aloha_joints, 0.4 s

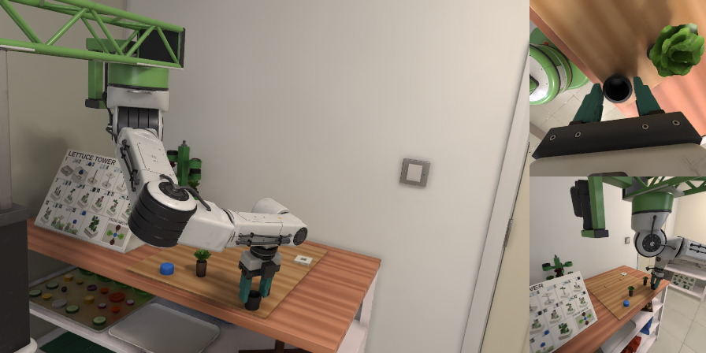R joints 136 76 -110 114 -101 76 -80, 431 -309 47, 9 15 -98, 86 -50 0, 50. Torso joints 499. Base. Camera -458 -707 570, 89 40 -21, 43 -90 10
[2.380, 1.329, -1.920, 1.990, -1.766, 1.326, -1.391, 0.54, 0.499, 0.000, 0.000, 0.000]

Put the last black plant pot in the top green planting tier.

[2.380, 1.341, -1.909, 2.000, -1.752, 1.333, -1.386, 0.45, 0.499, 0.000, 0.000, 0.000]
